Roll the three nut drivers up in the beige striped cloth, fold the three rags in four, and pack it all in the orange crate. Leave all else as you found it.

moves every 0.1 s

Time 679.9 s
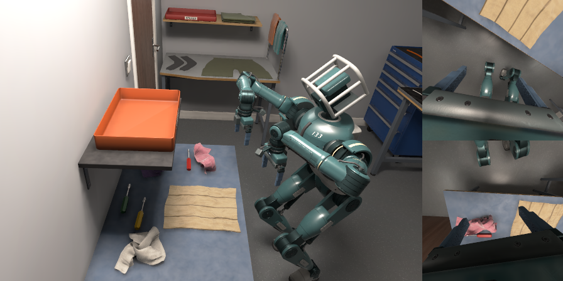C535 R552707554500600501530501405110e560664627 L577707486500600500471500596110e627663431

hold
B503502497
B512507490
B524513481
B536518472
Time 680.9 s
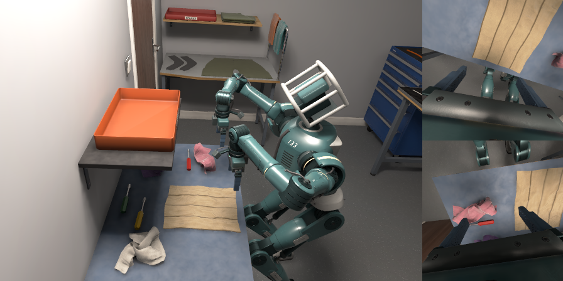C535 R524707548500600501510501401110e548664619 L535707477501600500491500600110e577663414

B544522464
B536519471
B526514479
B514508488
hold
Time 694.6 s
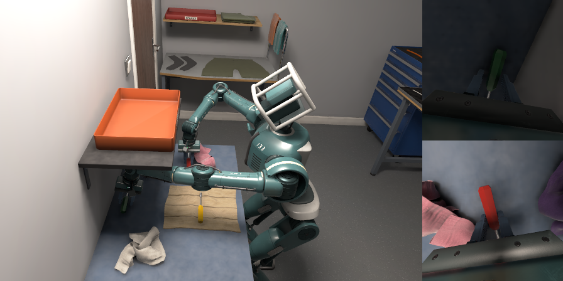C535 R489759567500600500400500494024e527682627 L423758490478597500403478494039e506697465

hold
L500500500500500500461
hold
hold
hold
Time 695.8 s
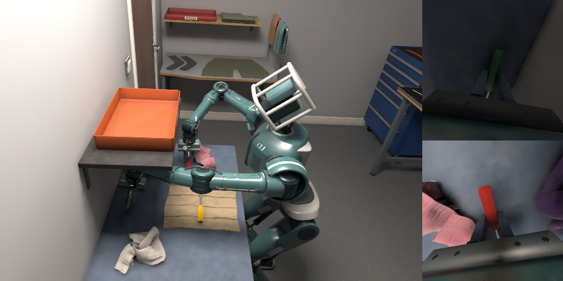C535 R489757566500600500400500494024e527681627 L429753489479598499402479495023e506692457

R501490499 L532485496501501496500e506475461
R500490499 L535488496500500496500e507478466
R500490498500501500500 L536491495500500497500
R501490497500507500500 L536493495500500497500
R501489497500514500500 L536493494500500496500
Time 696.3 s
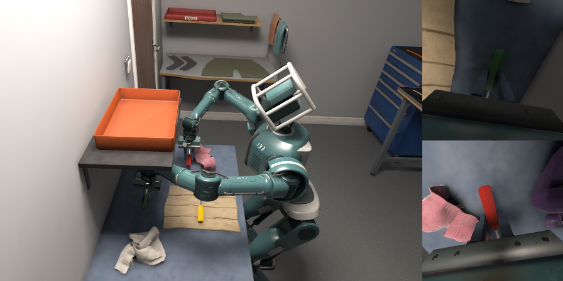C535 R489752565500600500400500502024e528679627 L448748486485599499401484496023e510681437

R501490498500517500500 L536494495501501496500
R501491497500518500500 L536496495501501496500
R502491496500518500500 L536497495500500496500
R502491496500518500500 L536498495500500497500
R502491496500518500500 L536499495500501497500e511493482
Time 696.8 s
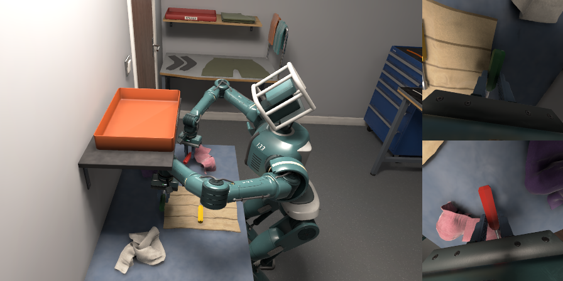C535 R490747564500600500407500536024e528676627 L468746483490600500401490497023e516677424

R502491495500519500500 L536501495500501496500e511493484
R502492495500519500500 L536502495500500496500
R503492494500518500500 L536504495500500497500
R503492493499518500500 L535506495500501497500
R503493493499518500500e499492496 L534509495500501496500
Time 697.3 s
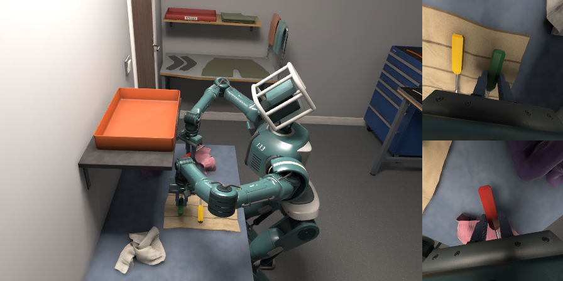C535 R491742560500600500425500566024e528674625 L488748480496600500400496498023e522675415

R503494493500518500500 L531516495500500496500
R504495493500518500500 L525522496500500497500
R504496492500519499500 L515520498500501498500
R503495492500519499500 L506512500
R503496492500518500500 L501505500
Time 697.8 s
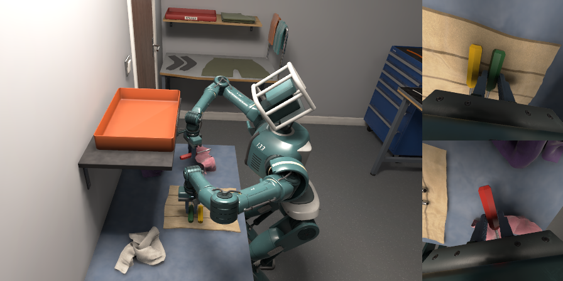C535 R493739556500600500453500588024e526670622 L497757478500600500400500499023e523679412

R504497491500518500500 L500501500500500500510
R504497491500519500500 L500500500500500500509
R504497491500519500500
R504498491500518500500e498492493
R504499491500518500500
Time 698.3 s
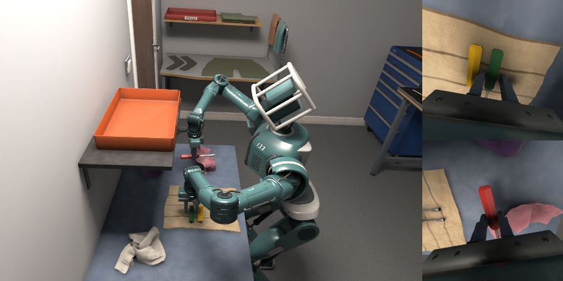C535 R496738551500600500487500599024e525667619 L497757478500600500400500499032e523679412

R504499491500518500500 L500500500
R504500490499518500500
R504500490499519500500 L498491498
R504500491500518500500 L496479495
R504500491500518500500 L492474490
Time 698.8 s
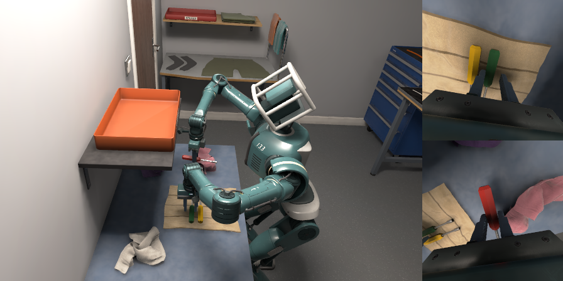C535 R498738546500600500522500598024e523665615 L496751477500600500400500499032e525678411

R504501491500519500500 L488478485e509490493
R503501491500519500500 L484484481
R503501491500518500500 L482489478500499500503
R504502491500518499500 L481494477
R504502491500518499500 L480497476
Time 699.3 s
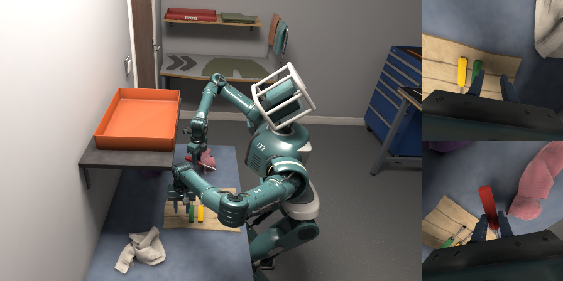C535 R500739541500600500555500584024e521663610 L486744466500600500400500498035e529675406

R503502490500518500500e497494490 L480499476
R503501490500519500500e498492489 L480501476499500500503
R503502491500519500500 L481503476
R502502491500518500500 L481503477
R502501484500516500500 L487502484
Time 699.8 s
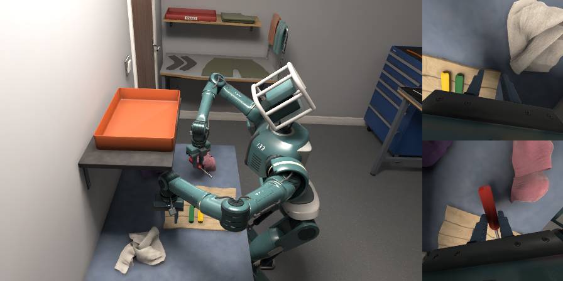C535 R501740535500600500581500559024e519660604 L475745453500600500400500498038e531678404

R501501475499514500500 L495501493
R501501470499513500500
R500501470500513500500
R500501470500513500500
R500502469500513500500
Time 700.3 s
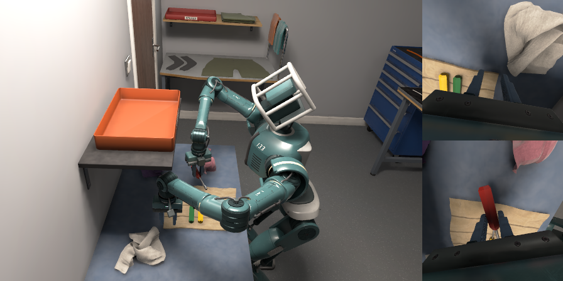C535 R501741519500600500593500537024e514658589 L475745452500600500400500498038e531678404

R501503470500513500500
R501504470499513500500
R500505470499513500500
R500506471500513500500
R500510473500513500500
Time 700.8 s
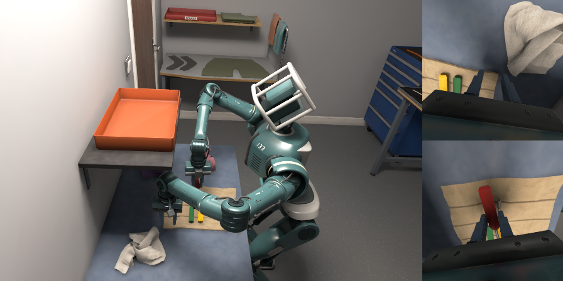C535 R502744502500600500599500512024e512659572 L475745452500600500400500498038e531678404

R500515475500513500500e505495466
R500512483500509501500e509488471
Re506492488
R500500500
hold
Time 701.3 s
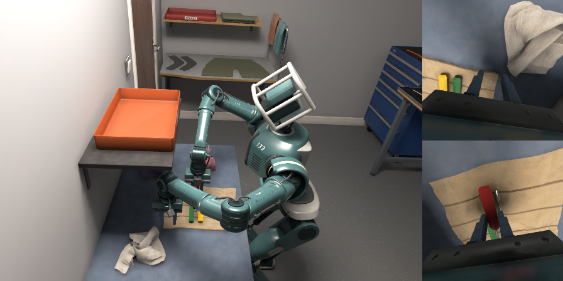C535 R502748496500600500600500501024e514657561 L475745452500600500400500498038e531678404

hold
R500501500
R500504500
R500506500
R500506500
R500505500
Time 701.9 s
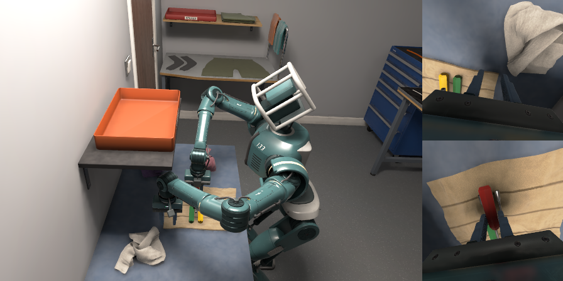C535 R502750496500600500600500501024e514658561 L475745452500600500400500498038e531678404

R500505500e501500497
R500506500e501500497
R500505500e500501498
R500505500e499502498
R500505500e500501498
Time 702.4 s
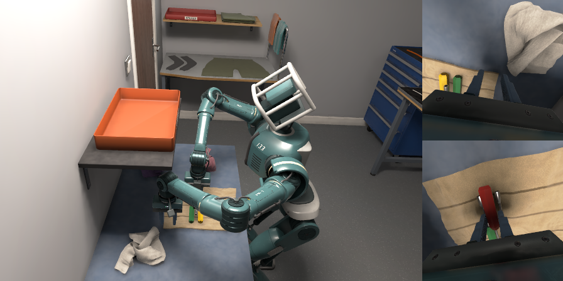C535 R502753496500600500600500501024e514659560 L475745452500600500400500498038e531678404

R500504500e500500498
hold
hold
hold
R500500500500500500510
R500500500500500500507
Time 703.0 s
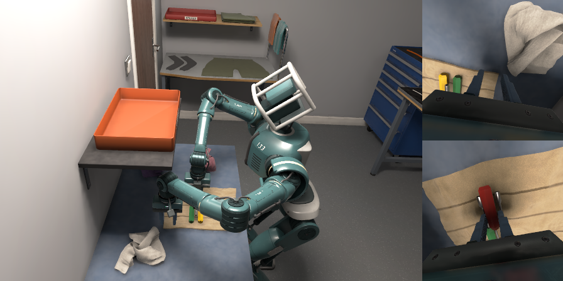C535 R502754496500600500600500501028e514659559 L475745452500600500400500498038e531678404

hold
hold
hold
hold
R500497500
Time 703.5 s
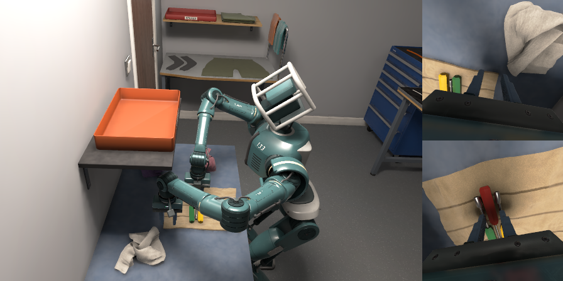C535 R502754496500600500600500501031e514659559 L475745452500600500400500498038e531678404

R500495500
R499494501
R499494501
R500494501
R500494502500499500500
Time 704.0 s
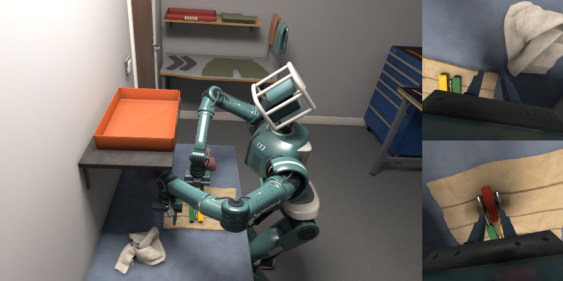C535 R501751497500600500600500501031e514657560 L475745452500600500400500498038e531678404

R499495503500492500500
R499495503500485500500
R499495503500482500500
R498495503500482500500
R498496503500482500500
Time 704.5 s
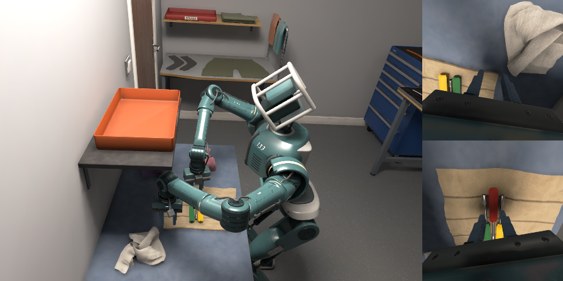C535 R501747498500600500595500530031e514658564 L475745452500600500400500498038e531678404

R498497504500482500500
R498497505500481500500
R499497505500481500500
R498497505501482500500
R498497505501482500500
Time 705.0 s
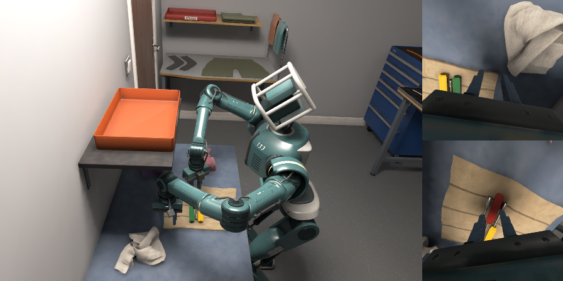C535 R499746501500600500578500562031e512659568 L475745452500600500400500498038e531678404

R498498504500482500500
R498499505500482500500
R497499505500482500500
R497498505500482500503
R497499505500481500500
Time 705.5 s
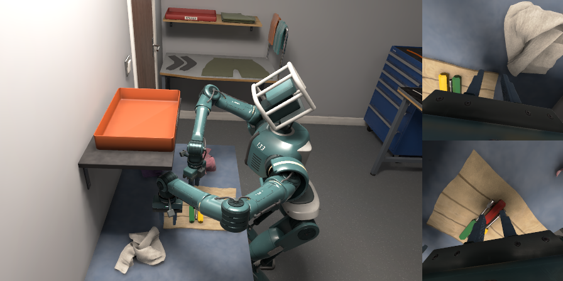C535 R498745504500600500552500585034e511662572 L475745452500600500400500498038e531678404

R497499505500481500500
R497500505500482500500
R497500505500482500500
R497500505500482500500
R497500505500482500500
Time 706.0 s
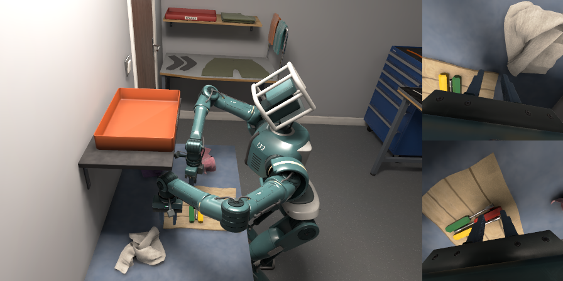C535 R496745507500600500519500598034e510664576 L475745452500600500400500498038e531678404

R497500505500482500500
R497500505500482500500
R497500505500481501500
R496500505500481501500
R496501505500482501500
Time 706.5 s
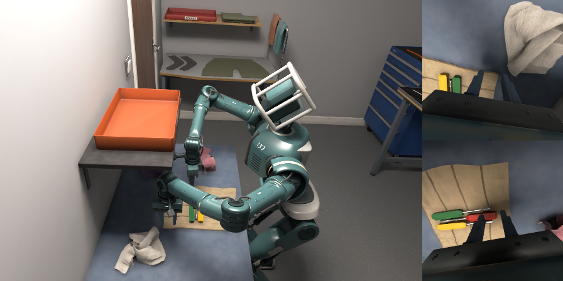C535 R494745510499600500483500599034e509667580 L475745452500600500400500498038e531678404

R496501504499482501503
R497501504499482501500
R496501504500482500500
R496501504500482500500
R496502504499482501500
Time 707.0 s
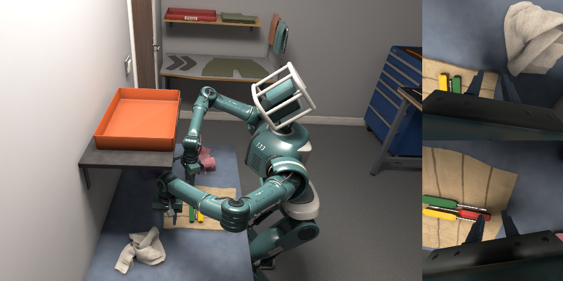C535 R493745512499600498453501588037e509669583 L475745452500600500400500498038e531678404

R496502504499481501500e500502505
R495501503499481501500
R495501503499482501500
R495502503500482501500
R495502503500482501500
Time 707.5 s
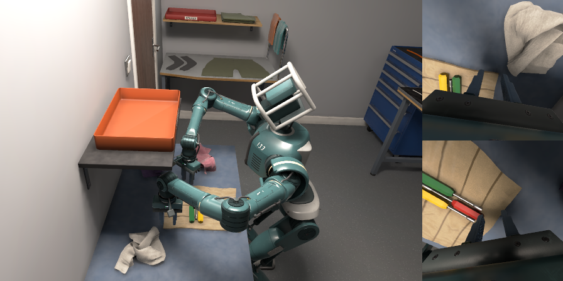C535 R490747514498600496423501563037e508671586 L475745452500600500400500498038e531678404

R495502503499482500500
R495502503499482500500
R495502502500482501500
R495502501500482501500
R495502500499481501500
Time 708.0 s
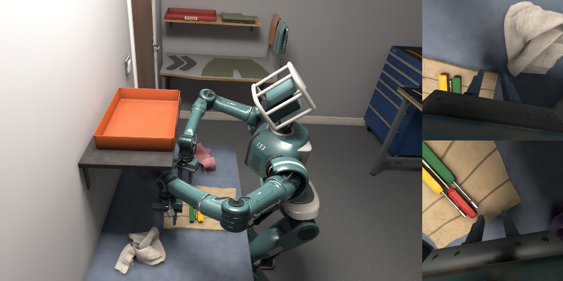C535 R487748515499600494405501533037e508675588 L475745452500600500400500498038e531678404

R495502500499481501500
R495502500500482501500
R494502500500482501500
R495502499499483500500
R497501499499490500500
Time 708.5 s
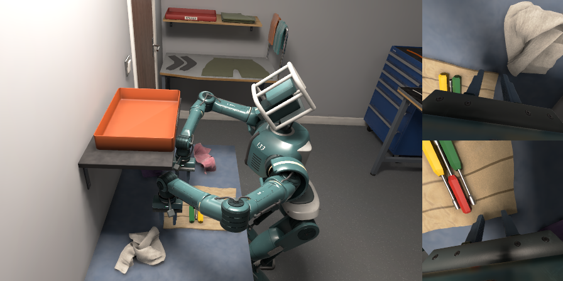C535 R484749515500600493400500500037e507678588 L475745452500600500400500498038e531678404

hold
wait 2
R500500501 L499500501
R499500502 L499500502 B499501500
R498500503 L498500503 B498503500
R497500504 L497500504 B497504500
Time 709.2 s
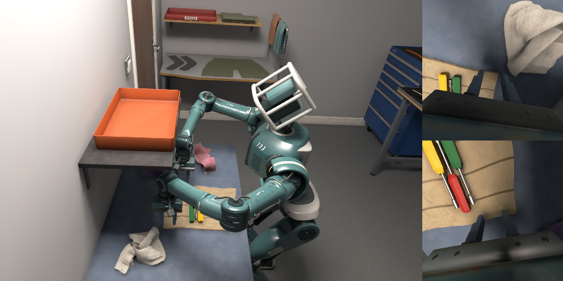C535 R484749515500600493400500499037e508678588 L475745453500600500400500498038e531678404

R496500505 L496500506 B496506500
R495500507 L495500507 B495507500
R494500508 L494500507 B494508500
R493500509 L493500509 B493509500
R493500510 L492500511 B493510500
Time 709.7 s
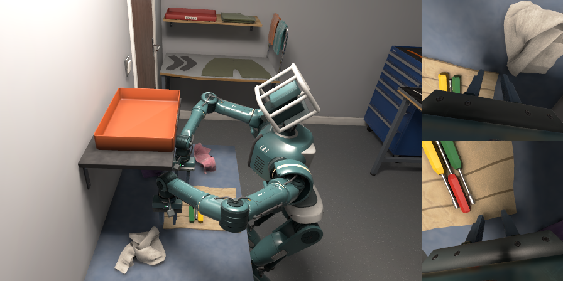C535 R484749515500600493400500499037e511679587 L475745453500600500400500499038e530678403

R492500510 L492500510 B492511500
R491500511 L492500511 B492511500
R491500512e502497505 L491500512 B491512500
R490500513e502497505 L490500513 B491512500
R490499513 L490500512 B491513500
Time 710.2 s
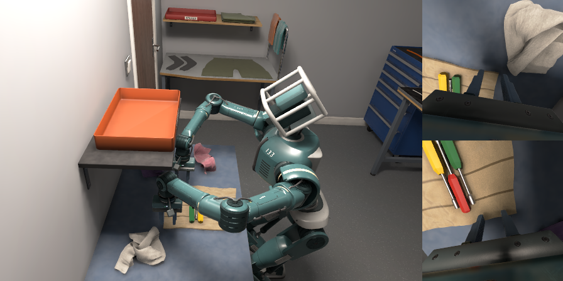C535 R484749515500600493400500499037e517678584 L475745453500600500400500498038e530678403

R491500513 L490500513e491497514 B491513500
R491501512 L490500513 B490513500
R490500513 L491499512 B490513500
R490500513 L491500512 B491512500
R491500511 L491501512 B492512500
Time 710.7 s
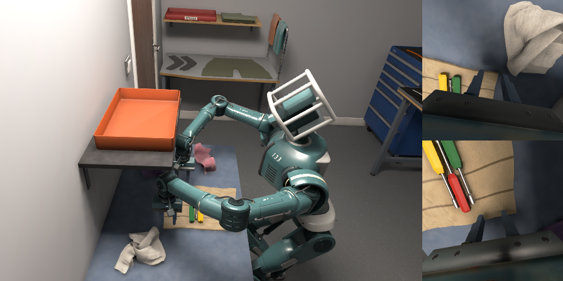C535 R484749515500600493400500499037e524679581 L475745453500600500400500498038e530678404

R492500511 L491500512 B492511500
R492499511 L492499510 B492511500
R493499510 L493500509 B493510500
R493500508 L493500509 B494509500
R494501507 L494500508 B494507500
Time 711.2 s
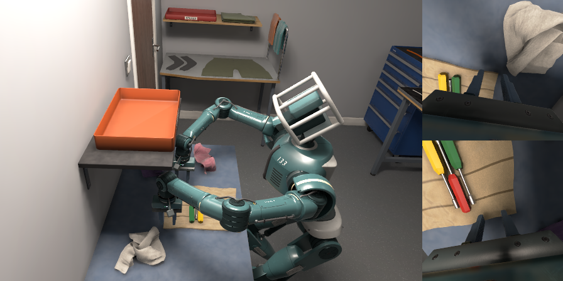C535 R484749515500600493400500499037e528680578 L475745453500600500400500499038e531679405

R496500506 L496500506 B495506500
R496500506 L497500505 B496505500
R497500504 L497501504 B498504500
R498500502 L498500502 B499503500
R499500501 L499500501
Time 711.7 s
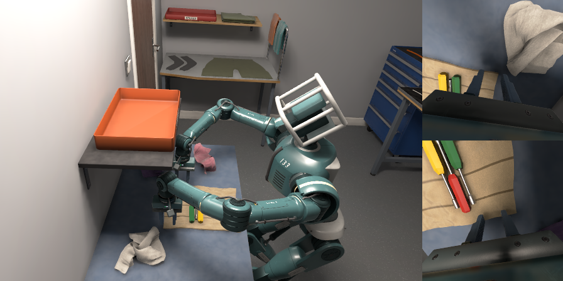C535 R484749515500600493400500499037e531681576 L475745453500600500400500498038e532679405

hold
hold
hold
hold
R493500500500500499500 L498502506501500499500
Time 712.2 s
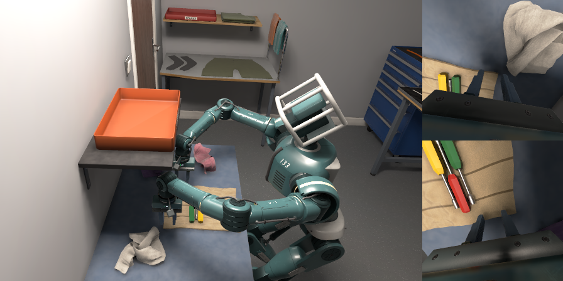C535 R484749515501600493400500499037e531681576 L475745453500600500400500498038e532679405

R486500499500500497500 L496505512502500497497
R484501499500499497500 L495507513503500497500
R485502499500499497500 L495509512503500497500
R485504499500500497500 L496510511503500497500
R486507499501500497500 L497512510502501497500
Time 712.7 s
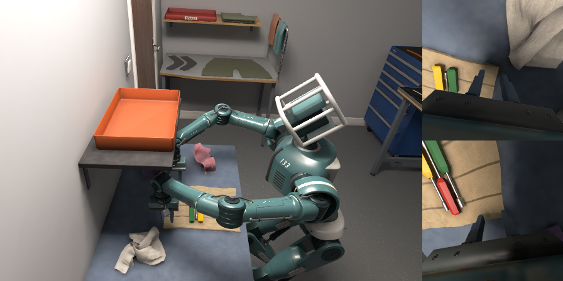C535 R476750514506600493400506499037e527684568 L472749459506600505400506499035e529684412

R488510499 L497513507502501498500
R491512499500500499500 L498514505502500499500
R493515500 L499514504
R496515500 L500514502
R498509500 L499509500
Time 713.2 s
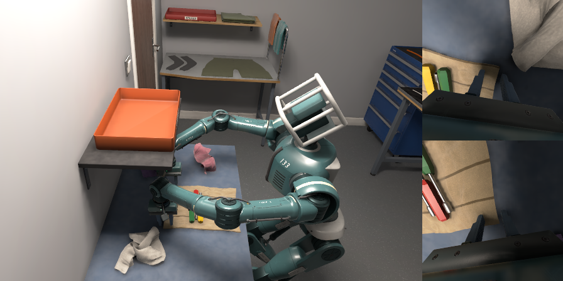C535 R471757514509599493400509499037e526689563 L472757462508599507400509499035e527689415

R500502500
hold
hold
hold
R500501500 L501501500
R500503500 L501502500
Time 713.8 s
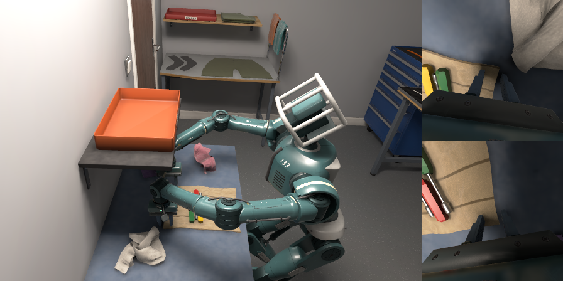C535 R471758514509599493400508499037e526689563 L472758462508599507400508499035e527689415

R500504500 L500503500
R500503500 L500503500
R500503500 L500503500
R500503499 L500503500
R500503499 L500503500
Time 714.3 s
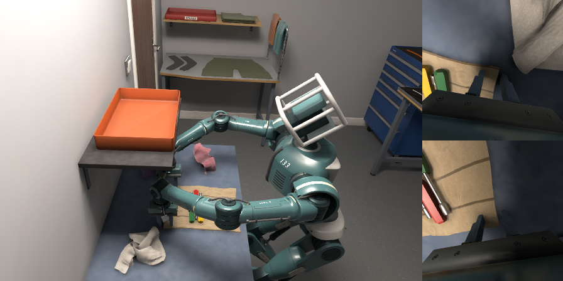C535 R472759514509599493400508499037e525690562 L472759462508599507400508499035e527690415

R500503500 L500504500
R500503500 L500504500500500499500
R500503500 L501503500
R500504500
hold
hold
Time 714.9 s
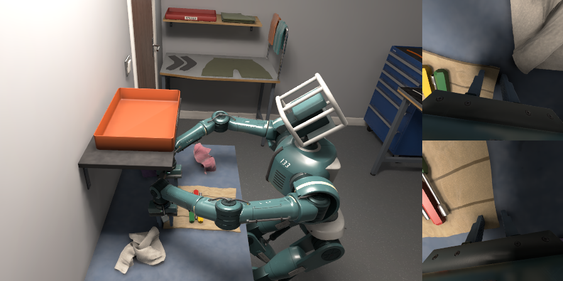C535 R472760514508599493400508499037e525691563 L472759462508599507400508499035e527690415

R501504500500499499495 L501504500500500499496
hold
R502503500500500499490 L503503500500500499494
hold
R503503500500500499485 L504503500500500498495
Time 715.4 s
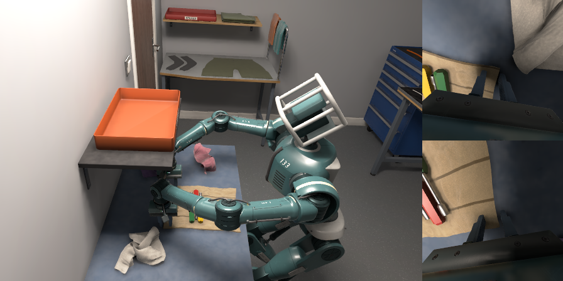C535 R472760514508599493400507498029e525691563 L472759462507599507400508499024e527690415

R504503500 L504503500
R504503500500500499493 L504503500500500499492
R504503500 L504503500500500499495
R505503500500500498493 L504503501500500499496
L504503501
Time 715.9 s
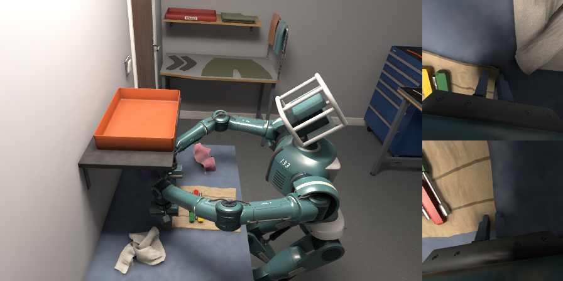C535 R473760514508599493400507498012e526690564 L473759462507599507400507499015e528690414

R504503500500500498497 L504503501500500498490
R505503500 L504503500
R504503500500500499497 L503503500500500499497
R504503500 L504503500
R502503500500500499495
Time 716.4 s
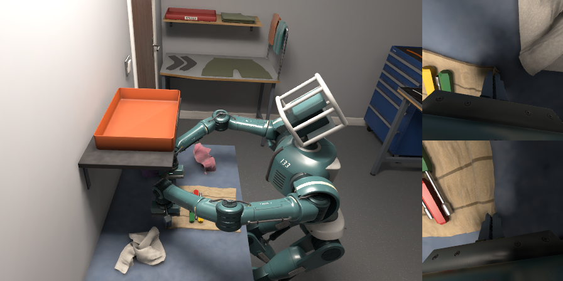C535 R474760514508599494400508498003e526690565 L474759462508599507400508499003e528690413

R502503500 L502503500
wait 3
R501504500
hold
hold
R501502501 L500502499
R500499501 L501499499500501500500
R500493501499501501500 L501494499
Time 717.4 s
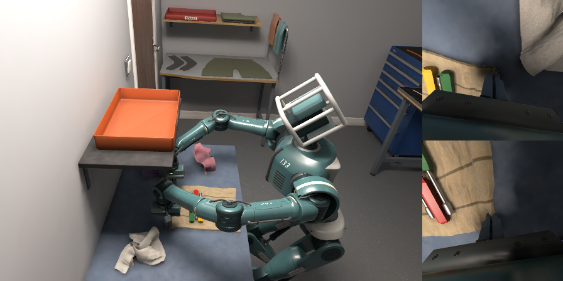C535 R474760514509599494400509498002e526690565 L475759462509599507400509500003e528689413

R501487500499501502500 L501487500500500502500
R504482500500500504500 L503481501500499504500
R506480501500500506500 L506479500500499506500
R509479501500501507500 L509479500500500508500
R513480500500501508500 L512480501500500509500
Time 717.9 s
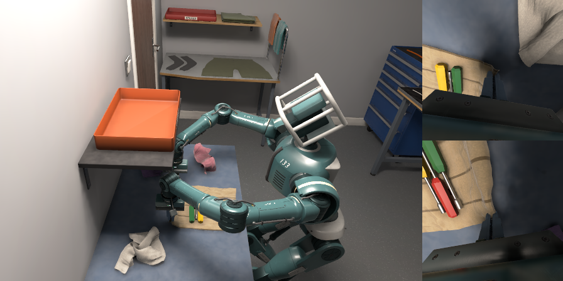C535 R477751514500600493400500499002e529683572 L477749462499600507400499499003e531682406

R516481500500501510500 L515481501500499509500
R518482501500501511500 L518482500500499510500
R520485501500500511500 L520485501500500511500
R522488500500500510500 L522488501500500511500
R523492500500501510500 L523491501500499511500
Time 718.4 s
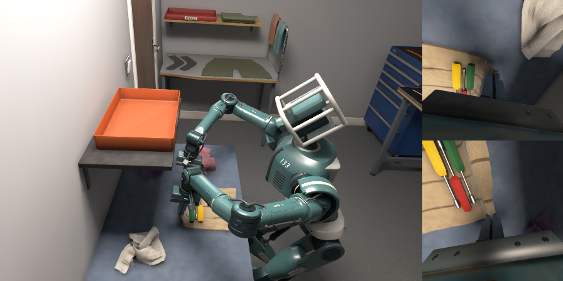C535 R487742514479598493402479500002e535675583 L488740462479598506402479498003e538674395

R523496500500501511500 L523495501500499511500e512488487
R523501501500501511500 L523501501500499511500
R524506501500501511500e507495509 L524505501500499510500
R522510501500501510500e505496507 L523509501500500509500
R520512500500500508500 L520512501500500509500
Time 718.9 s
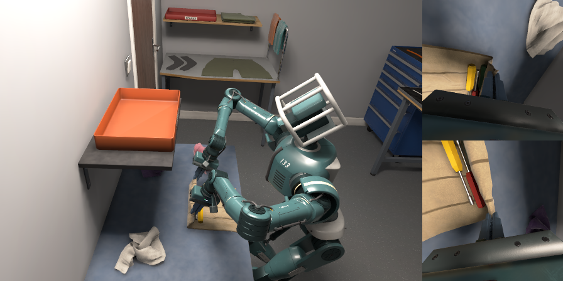C535 R500743515459591493409459502002e539672589 L501741462459591506409459496003e543670389

R517514500500500507500 L518515501500499508500
R514515500500501506500 L515515500500499506500
R509510501500501504500 L508510500500500503500
R503504500
R500501500
